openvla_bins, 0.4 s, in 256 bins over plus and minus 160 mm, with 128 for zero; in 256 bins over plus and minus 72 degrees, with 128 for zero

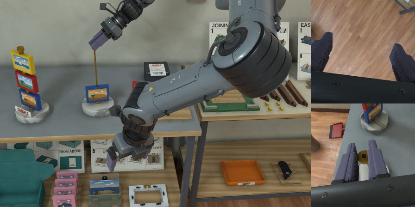R -248 -236 1445, -75 66 10, -38 -54 75, 20. L -79 157 1012, -22 60 77, 85 -27 45, 94. Base. Camera 953, 4 -82 -57

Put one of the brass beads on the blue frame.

126 158 149 128 128 128 0 128 128 128 128 128 128 255 128 128 128
